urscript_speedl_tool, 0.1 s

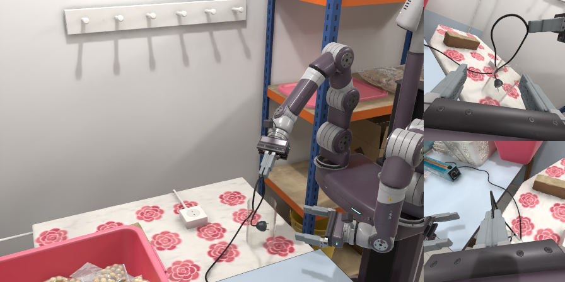R 163 682 1192, -37 57 -73, -89 0 45, 3. L 277 793 1080, -90 7 42, 38 -32 87, 94. Camera 979, 0 43 90, 100 0 0

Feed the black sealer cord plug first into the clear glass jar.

speedl(in_tool([-0.116, -0.003, 0.081, 0.00, 0.00, 0.00]), a=5) # right
rq_move(255) # right
speedl(in_tool([0.000, 0.000, 0.000, 0.00, 0.00, 0.00]), a=5) # left
rq_move(0) # left
